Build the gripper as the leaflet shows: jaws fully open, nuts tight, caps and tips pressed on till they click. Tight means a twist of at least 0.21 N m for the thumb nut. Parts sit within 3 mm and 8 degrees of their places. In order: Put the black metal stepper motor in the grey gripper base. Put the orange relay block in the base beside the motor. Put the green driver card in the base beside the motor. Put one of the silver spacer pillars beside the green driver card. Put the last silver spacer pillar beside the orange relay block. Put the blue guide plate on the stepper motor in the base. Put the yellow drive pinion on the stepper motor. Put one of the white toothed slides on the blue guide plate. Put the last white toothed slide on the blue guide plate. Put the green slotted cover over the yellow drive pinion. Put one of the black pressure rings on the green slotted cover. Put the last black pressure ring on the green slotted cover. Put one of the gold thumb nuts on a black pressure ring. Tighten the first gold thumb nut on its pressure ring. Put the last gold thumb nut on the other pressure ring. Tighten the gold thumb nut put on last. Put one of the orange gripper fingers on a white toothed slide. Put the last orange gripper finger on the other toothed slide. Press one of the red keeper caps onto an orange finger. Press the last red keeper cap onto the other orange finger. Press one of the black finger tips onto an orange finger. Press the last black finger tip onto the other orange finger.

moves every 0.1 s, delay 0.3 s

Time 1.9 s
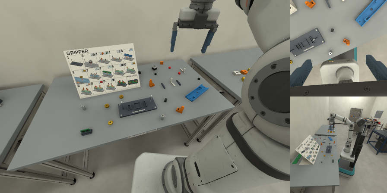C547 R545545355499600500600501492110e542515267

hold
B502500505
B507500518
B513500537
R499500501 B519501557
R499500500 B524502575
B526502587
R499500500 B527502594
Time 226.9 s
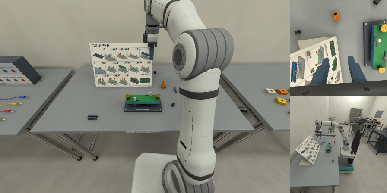C547 R518574398499600500503500400038e535525307

R516550500500491500500
R507551500500492500500
R501547501500494499500
R500541501
R500533500500499500500
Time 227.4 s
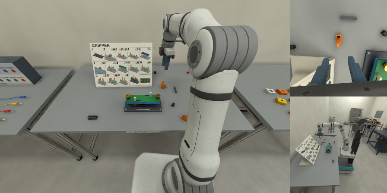C547 R535595398499600500521500402038e540525306

R500525500
R500513500
R500504500
R500500499
hold
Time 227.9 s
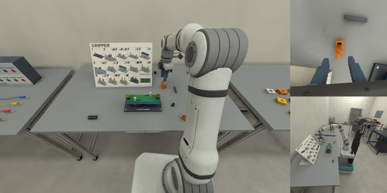C547 R536613398500600499525499403038e539527310

R500501500
R501506499501500500500
R501513498
R501517498
R501519499
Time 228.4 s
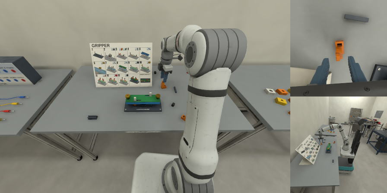C547 R536615398500600500525500403038e539527310

R500519500
R500517500
R500513500
R500508500500500501469
hold
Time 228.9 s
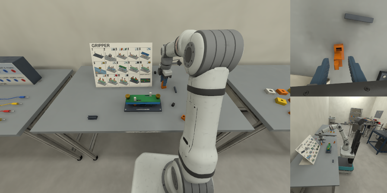C547 R536624397500600500525500403038e539528312

R500501500500500500500
hold
hold
hold
hold
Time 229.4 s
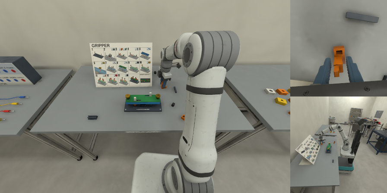C547 R536627397499600500525500403021e539528313

hold
R499498499500499500500
R495493492500496500500
R491487483500491500500
R486479475500483500500
R481474469500474500500
